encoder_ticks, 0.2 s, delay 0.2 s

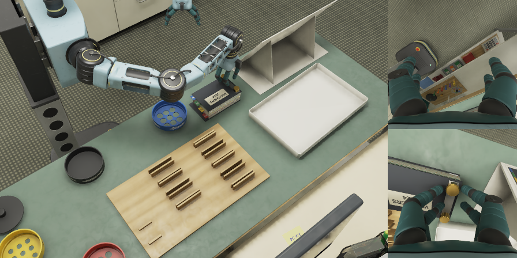R joints 76 44 -70 68 77 -96 -1, 576 -321 78, -1 0 -100, 92 38 0, 31, tips 18 -24 131, 19 23 131, -19 24 131, -19 -23 131. L joints 80 9 -71 59 -108 100 18, 570 49 106, 0 1 -100, 88 -48 0, 112, tips 19 72 127, 19 -72 127, -19 -72 127, -19 73 127. Torso joints 632. Base. Camera -91 -1235 1297, 28 51 -81, 87 -49 0
2915,2547,1251,2820,2925,959,2040,31,18,-24,131,19,23,131,-19,24,131,-19,-23,131,2963,2147,1245,2722,819,3190,2257,112,19,72,127,19,-72,127,-19,-72,127,-19,73,127,632,0,0,2048

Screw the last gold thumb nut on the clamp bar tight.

2943,2508,1212,2778,2938,973,1364,31,18,-24,131,19,23,131,-19,23,131,-19,-23,131,2962,2147,1245,2722,819,3190,2257,112,19,73,127,19,-73,127,-19,-72,127,-19,73,127,632,0,0,2048
